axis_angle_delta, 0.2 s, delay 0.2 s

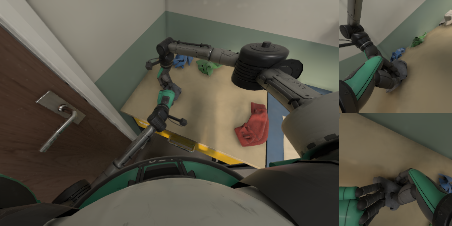R 520 -67 820, -46 -39 -80, 61 51 -60, 18, tips 15 32 124, 21 66 124, 4 65 125, -13 62 122, -28 64 109. L 460 -75 812, 53 -22 -82, -76 29 -57, 2, tips 15 -38 124, 21 -55 126, 4 -56 126, -13 -56 121, -28 -58 109. Base. Head -8 57. Camera 103 -9 1321, 46 -7 -88, -13 -99 1

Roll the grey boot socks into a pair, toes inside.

right position: 0.4 0.3 0.1; rotation: 0.65 -0.76 -0.03 8.5; gripper: 4.0; thumb: 0.0 -1.2 -0.1; index: -0.1 1.0 0.0; middle: 0.1 1.0 -0.1; ring: 0.0 0.9 0.0; little: 0.1 1.1 0.0
left position: 0.0 0.0 0.0; gripper: 0.2; thumb: 0.0 0.0 0.0; index: 0.0 0.0 -0.1; middle: 0.0 0.1 0.0; ring: 0.0 0.0 0.0
base: 0.0 0.0 0.0
